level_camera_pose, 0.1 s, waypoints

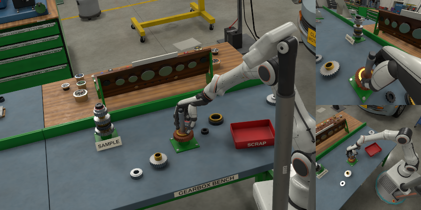R -20 1157 1621, -30 91 -29, -71 0 71, 24, tips 23 34 177, 22 97 178, 9 62 95, -14 58 85, -30 58 76. Base. Camera 1249, -6 53 85, 99 12 0
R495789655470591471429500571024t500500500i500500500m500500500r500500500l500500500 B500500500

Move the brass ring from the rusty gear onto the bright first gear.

R495788655470591471429499570009t501523494i503478493m500500497r500501497l500500499
